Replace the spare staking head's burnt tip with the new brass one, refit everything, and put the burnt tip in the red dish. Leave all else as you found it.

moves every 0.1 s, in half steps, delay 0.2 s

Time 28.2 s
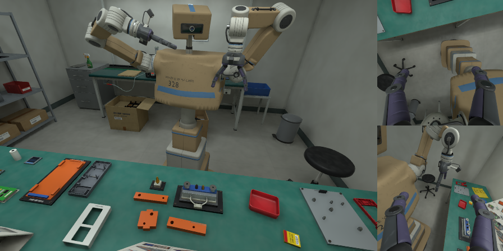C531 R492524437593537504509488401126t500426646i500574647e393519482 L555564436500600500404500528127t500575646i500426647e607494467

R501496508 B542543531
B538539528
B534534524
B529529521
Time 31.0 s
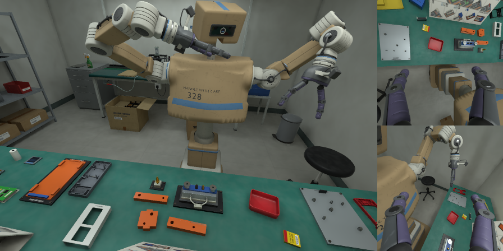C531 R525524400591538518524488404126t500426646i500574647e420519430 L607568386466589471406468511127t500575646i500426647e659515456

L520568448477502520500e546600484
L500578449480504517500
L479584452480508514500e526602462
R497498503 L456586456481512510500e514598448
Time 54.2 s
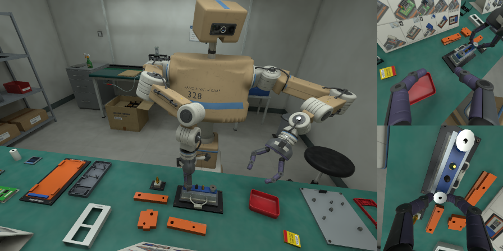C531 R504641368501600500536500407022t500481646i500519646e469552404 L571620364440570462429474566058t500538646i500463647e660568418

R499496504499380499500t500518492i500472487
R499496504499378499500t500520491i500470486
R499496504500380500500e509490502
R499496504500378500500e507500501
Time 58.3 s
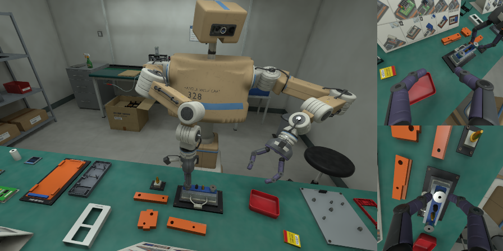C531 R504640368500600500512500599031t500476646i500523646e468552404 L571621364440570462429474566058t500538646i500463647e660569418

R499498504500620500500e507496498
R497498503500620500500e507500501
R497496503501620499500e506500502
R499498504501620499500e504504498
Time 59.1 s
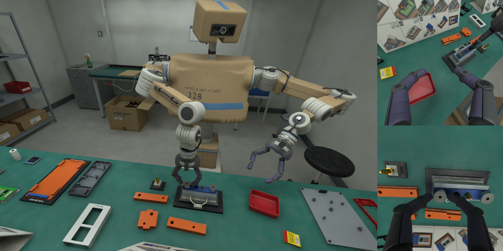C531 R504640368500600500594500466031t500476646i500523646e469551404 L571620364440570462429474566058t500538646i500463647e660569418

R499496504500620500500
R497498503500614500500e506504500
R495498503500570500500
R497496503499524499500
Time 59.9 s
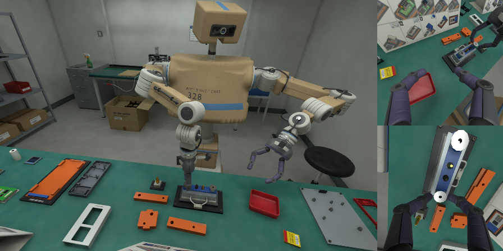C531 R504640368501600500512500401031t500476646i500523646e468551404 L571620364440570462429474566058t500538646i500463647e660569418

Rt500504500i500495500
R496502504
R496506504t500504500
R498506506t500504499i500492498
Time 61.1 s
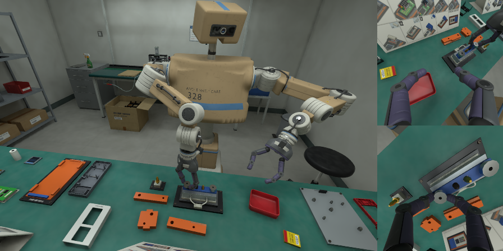C531 R504641368500600500586500449021t500482645i500519646e470546405 L571620364440570462429474566058t500538646i500463647e660569418

R496498504500380500500e503504500
R498496506500380500500e507502501
R498496506500376500500e506506500
R498498506500380500500
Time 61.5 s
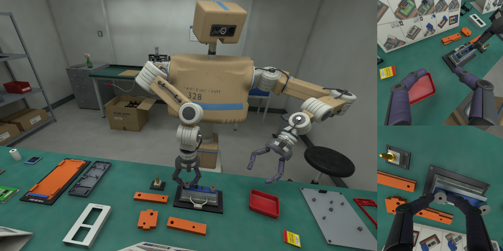C531 R504641368500600500593500536021t500481645i500519646e470545405 L571620364440570462429474566058t500538646i500463647e660569418

R496498504500380500500e507500501
R496496504499378501500e506510500
R496496504500378500500e501510499
R496498504500378500500e503502500
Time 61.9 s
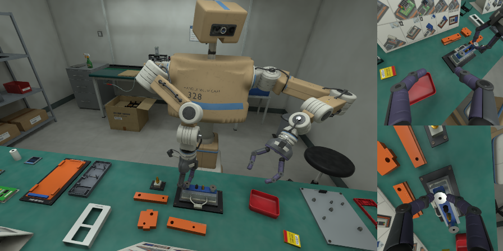C531 R504641368500600500531500595021t500481645i500518646e470546405 L571620364440570462429474566058t500538646i500463647e660569418

R496498504500380500500e507500501
R496496504499380501500e507500501
R496496504500378500500e501508499
R496498504500378500500
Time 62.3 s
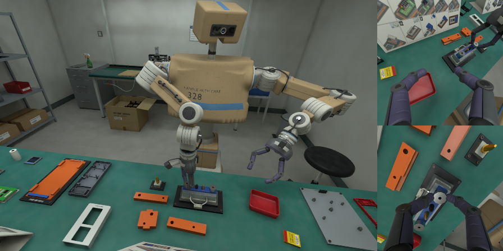C531 R504641368500600500445500583021t500481645i500518646e471545405 L571620364440570462429474566058t500538646i500463647e660569418

R496498504500382500500e503502500
R496496504500378500500e503502500
R496496504500380500500e503502500
R496498504500380500500e506504500
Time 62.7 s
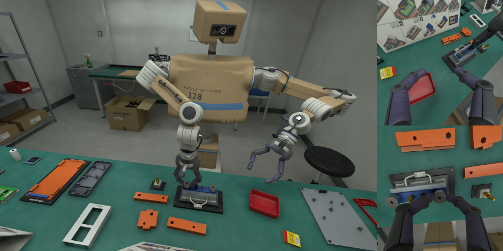C531 R504641368500600500400500508021t500481645i500518646e470545405 L571620364440570462429474566058t500538646i500463647e660569418

R496498504500386500500
R498496506500430500500
R498496506500472500500
hold
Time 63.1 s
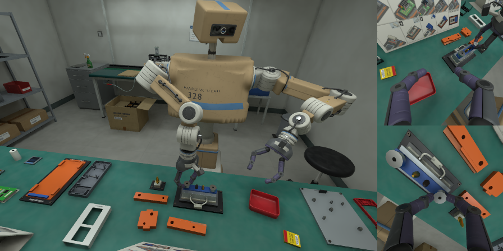C531 R504641368500600500427500432021t500481645i500518646e471544406 L571620364440570462429474566058t500538646i500463647e660569418

hold
R496494504t500515494i500478490
R496490504500510500500t500505499i500492498
R498490506500552500500t500499500i500501500
R497492503500598500500t500497500i500502500
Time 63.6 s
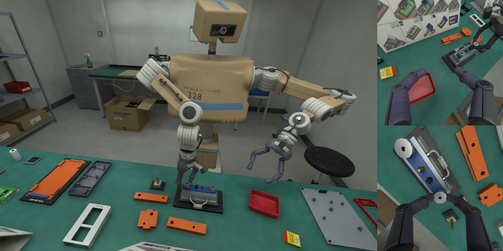C531 R504640368500600500430500428021t500481645i500519646e471544406 L571620364440570462429474566058t500538646i500463647e660569418

R497494503500618500500
R497496503500624500500
R497498503500622500500t500501500
R497498503500622500500
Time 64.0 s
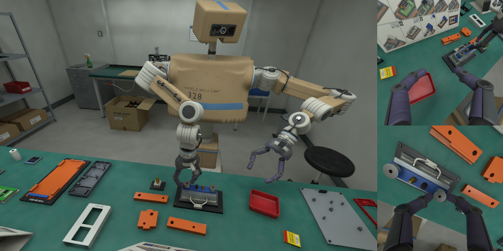C531 R504639368500600500401500489027t500477645i500521646e469548405 L571620364440570462429474566058t500538646i500463647e660569418

R497498503499618501500e507514501
R497498503499620501500e507506498
R499498504500622500500t500501499e509504502
R499498504500622500500e508500499
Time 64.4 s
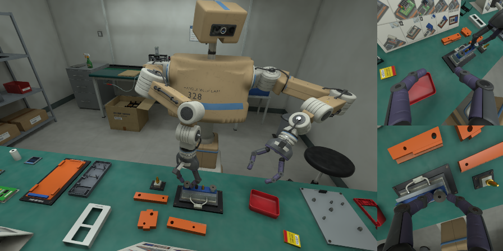C531 R504640368500600500429500571027t500477646i500521646e468551404 L571620364440570462429474566058t500538646i500463647e660569418

R497498503500620500500t500501499e509502502
R497496503500622500500e507502501
R499496504500620500500e507504501
R499496504500620500500e507502501
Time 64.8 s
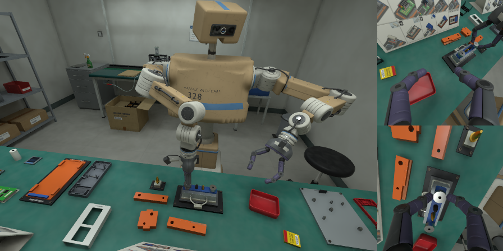C531 R504640368500600500513500599026t500478645i500521646e469551404 L571620364440570462429474566058t500538646i500463647e660569418

R499498504499622499500e501500499
R497498503499622499500e501498499
R497500503501620499500e507504501
R497498503500622500500e509506502
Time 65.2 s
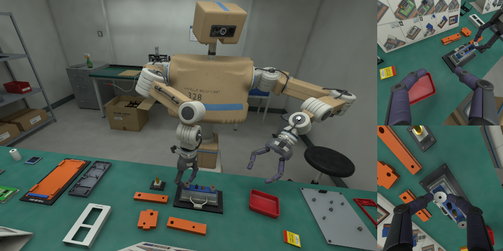C531 R504639368500600500585500553026t500478645i500521646e468551404 L571620364440570462429474566058t500538646i500463647e660568418

R497496503500622500500e504504498
R497496503500622500500e506502500
R497498503500620500500e506500500
R499498504500620500500i500499499e507500501
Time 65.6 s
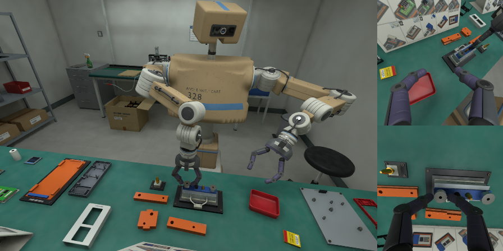C531 R504639368500600500594500466027t500478645i500522646e469551404 L571620364440570462429474566058t500538646i500463647e660569418

R497496503500622500500e506502500
R496496504499612499500
R498498506499574499500e499508499
R499498504500528500500
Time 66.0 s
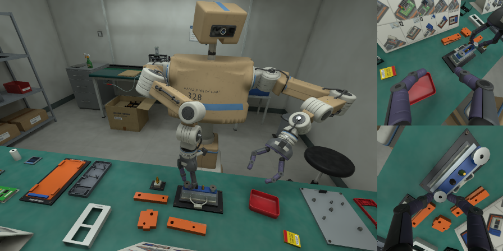C531 R504640368500600500534500406026t500478645i500522646e468552404 L571620364440570462429474566058t500538646i500463647e660569418

R497498503i500499500
hold
Rt500502501i500502501
R499502504
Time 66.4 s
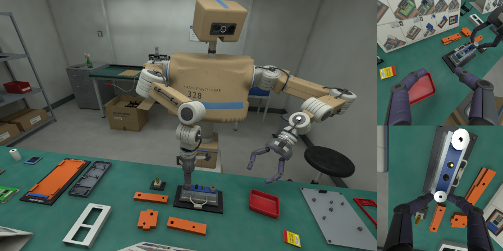C531 R504640368500600500512500401027t500478645i500522646e468552404 L571621364440570462429474566058t500538646i500463647e660568418

R499506504t500502501
Rt500501500i500495499
R497500503500492500500t500509496i500483494
R497498503500450500500t500517493i500473489
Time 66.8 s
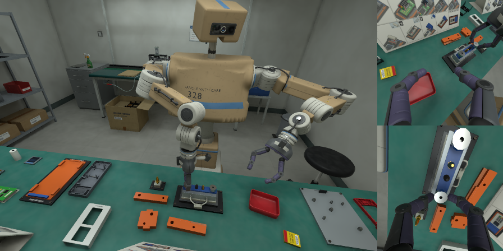C531 R504641368500600500513500401027t500480646i500523647e469552404 L571620364440570462429474566058t500538646i500463647e660568418

R499496504499406499500t500519492i500471487
R499496504499382499500t500519492i500471487
R499496504500380500500t500520492e514474505
R499496504500378500500
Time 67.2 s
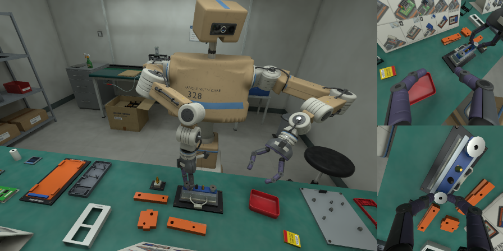C531 R504641368500600500556500417021t500482645i500520645e469550404 L571620364440570462429474566058t500538646i500463647e660568419

R499496504500378500500
R499496504500378500500e507498501
R499496504500378500500e506508500
R499496504500380500500e501504499
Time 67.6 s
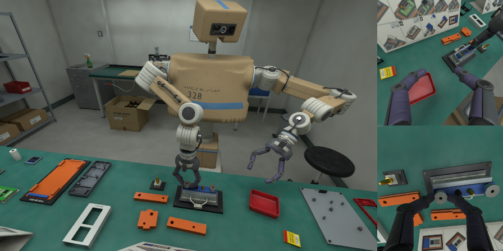C531 R504641368500600500600500492021t500482645i500520646e470545405 L571620364440570462429474566058t500538646i500463647e660568419

R499496507500378500500e507504501
R499496507500378500500
R498496506500380500500e503502500
R498496506500378500500e501508499
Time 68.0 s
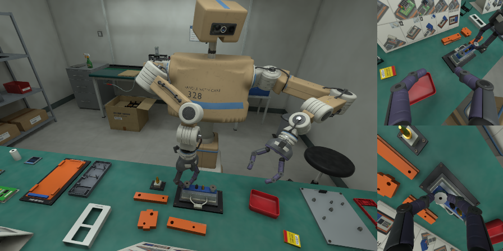C531 R504641368500600500569500573021t500482645i500519645e471545405 L571620364440570462429474566058t500538646i500463647e660568419

R498496506500380500500e501508499
R498496506500382500500
R498496506500380500500e507500501
R498496506500376500500e501508499
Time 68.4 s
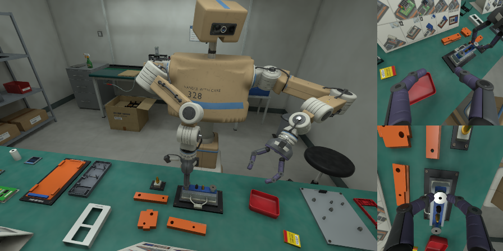C531 R505641368500600500487500599021t500481646i500519645e470545405 L571620364440570462429474566058t500538646i500463647e660568419

R496496504500380500500e503504500
R496496504500380500500e503500500
R496496504500378500500e506504500
R496496504500380500500e501506499
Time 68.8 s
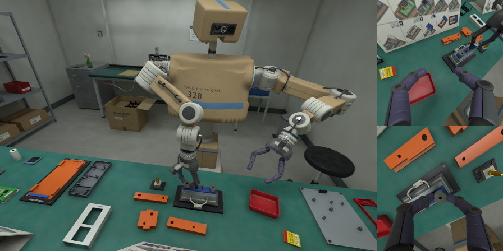C531 R505641368500600500414500551021t500481646i500519645e470545405 L571620364440570462429474566058t500538646i500463647e660568419

R496496504499378501500e501506499
R496496504499380501500
R497496503500388500500
R497494503500428500500
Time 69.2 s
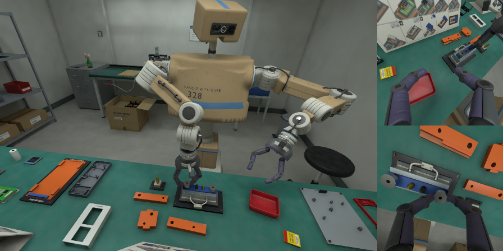C531 R504640368500600500406500465021t500482646i500519645e471545405 L571620364440570462429474566058t500538646i500463647e660568419

R497490503500472500500
hold
hold
hold
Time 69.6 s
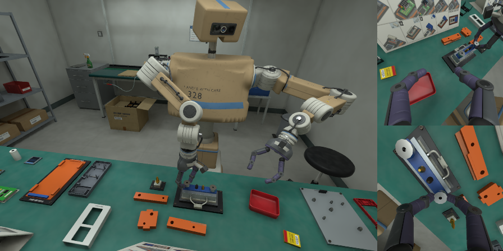C531 R504640368500600500430500428021t500482646i500519645e472542406 L571620364440570462429474566058t500538646i500463647e660568418

R497486503
R499476504499502499500
R499470510499512499500
R500474518501520499500
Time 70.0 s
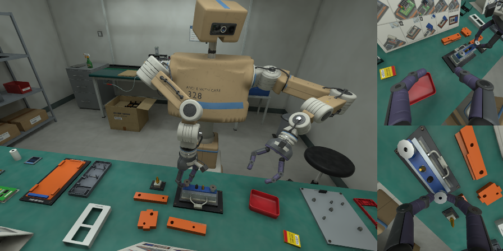C531 R504637368500600500430500429021t500482646i500519645e471541406 L571620364440570462429474566058t500538646i500463647e660568419

R502486528501524499500
R504498538500524500500
R505504542500524500500
R504508544501526501500
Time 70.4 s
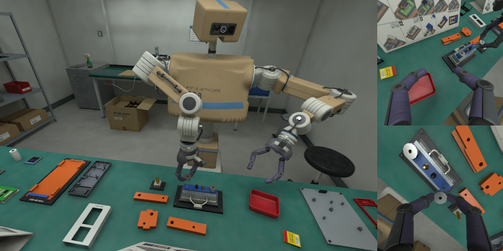C531 R505635373501600500419500441021t500482646i500519645e467538406 L571620364440570462429474566058t500538646i500463647e660568419

R504516541501526501500
R505526539501528499500
R505542537501536499500
R504558535500542500500t500521490i500473488
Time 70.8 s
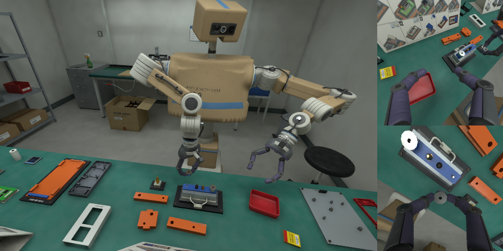C531 R507639382500600500409500458021t500482646i500519645e465541405 L571620364440570462429474566058t500538646i500463647e660568419

R503566530500538500500
R501566523500532500500
R499550513500518500500
R500534506
